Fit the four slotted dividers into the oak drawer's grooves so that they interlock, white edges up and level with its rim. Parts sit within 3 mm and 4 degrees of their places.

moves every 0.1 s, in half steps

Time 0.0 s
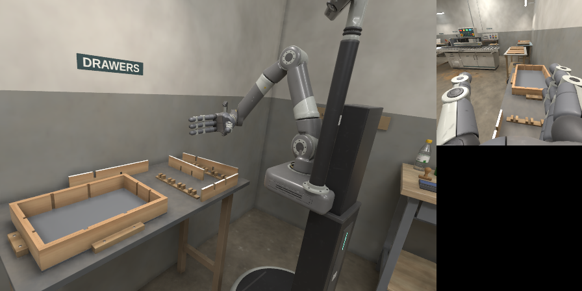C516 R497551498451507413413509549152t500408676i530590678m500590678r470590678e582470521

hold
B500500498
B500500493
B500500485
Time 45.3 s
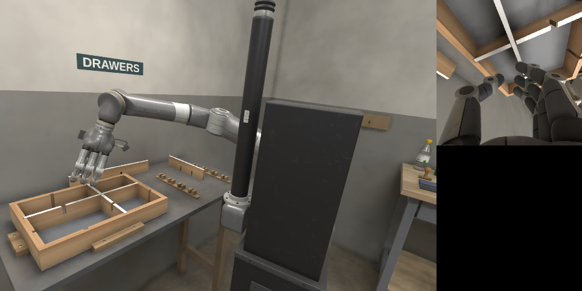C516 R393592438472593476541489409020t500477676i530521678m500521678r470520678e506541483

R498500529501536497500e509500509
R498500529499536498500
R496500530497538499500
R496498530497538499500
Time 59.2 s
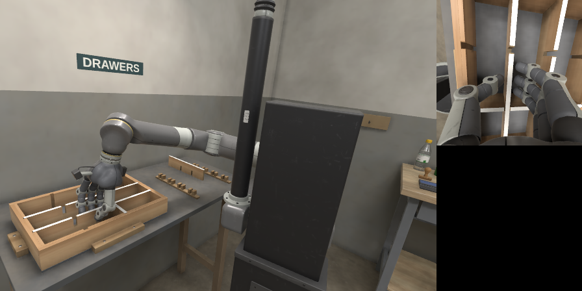C516 R412611415476597490422487561019t500477675i530521678m500520678r470521678e504564483

R500482500
R501462502
R503436505502498499500e496462497
R505420513503496501500
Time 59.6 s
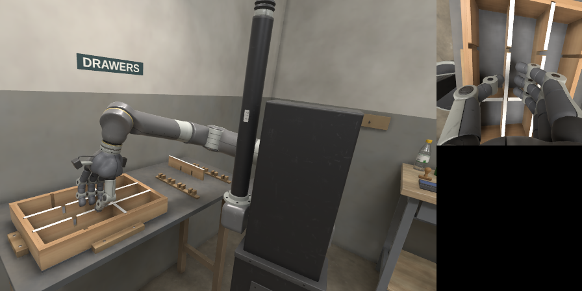C516 R413601416476597491421486560019t500477675i530521678m500520678r470521678e504559482

R513430543510488506500
R524454576519478510500
R529478594523474508500e558466546
R528494599524472507500e562478546
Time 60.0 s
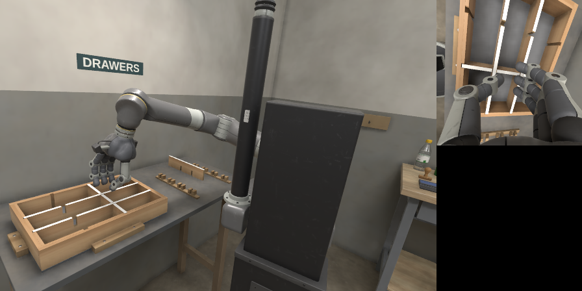C516 R418592433471596500414474543019t500477675i530521678m500520678r470521678e512548490

R527500602524472507500e567482545
R529498605524472505500e570482543
R531500604522472502500e573482540
R530502602522470502500e572486535
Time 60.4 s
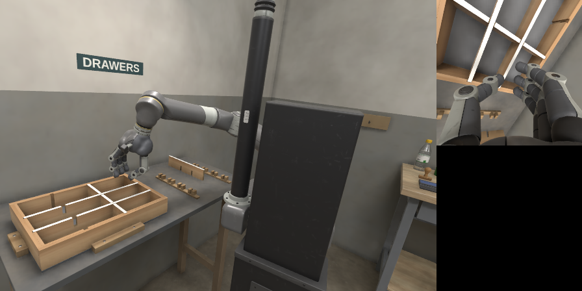C516 R424592456466594509408465518019t500477675i530521678m500520678r470521678e528545499

R528500603521470500500e573488532
R529498605520472498500e570488527
R529498605519472496500e567486522
R529500605516472496500e563488518
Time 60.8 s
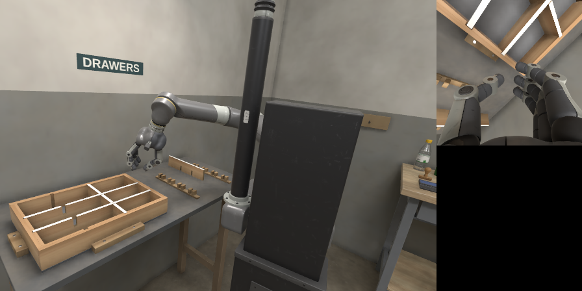C516 R430592479464592515407465491019t500477675i530521678m500520678r470521678e544542505

R529500605516472496500e559492515
R529500605515472494500e555494513
R529498605514470492500e548488508
R527498606511470491500e542492506
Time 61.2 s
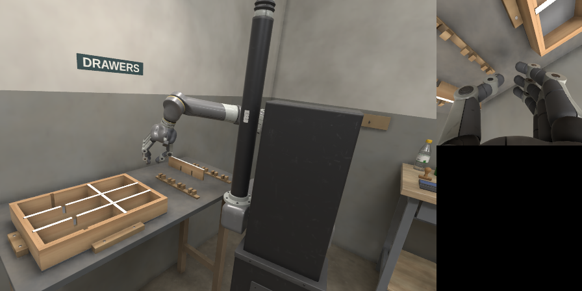C516 R437592503465592516410472467019t500477675i530521678m500520678r470521678e556540508

R527500606511470491500e534492504
R527500606510470490500e526490501
R529498605508470489500e521490500
R529498605506470490500e509490500
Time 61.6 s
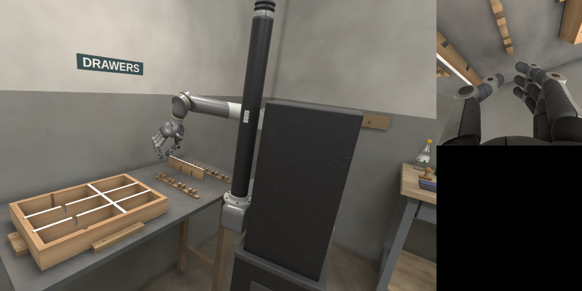C516 R443592526469594514418481445019t500477675i530521678m500520678r470521678e562539509

R527498606505468488500e496490497
R527498606505468488500e486490496
R525502603502470487500e474492494
R523506595500472488500e462496494
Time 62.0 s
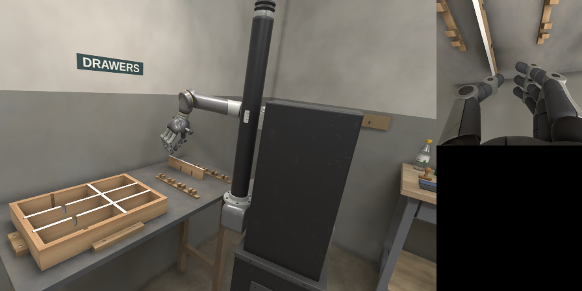C516 R450592549475596508432489427019t500477675i530521678m500520678r470521678e559537508

R517522571500478491500e468508495
R511536544501486493500
R507536521503494496500
R501526506502498499500
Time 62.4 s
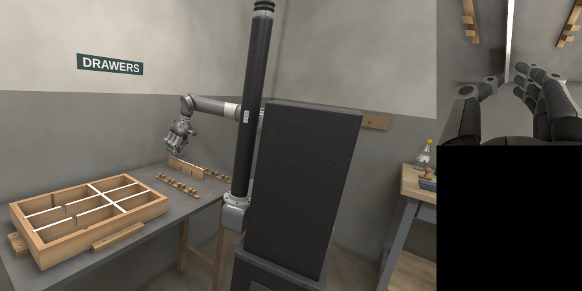C516 R452599558478597506439491421019t500477675i530521678m500520678r470521678e554539507

R503514501
R500506500
hold
hold
hold
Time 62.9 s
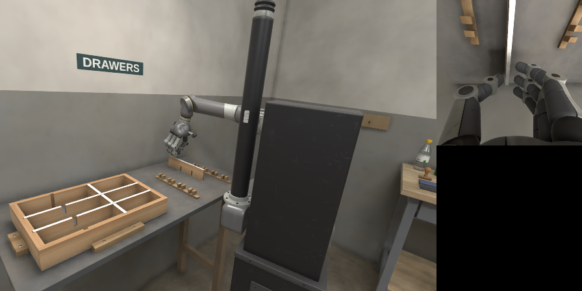C516 R452601558478597506439491421019t500477675i530521678m500520678r470521678e554540508

R500512500
R502528499
R502542499
R500546500e507532505
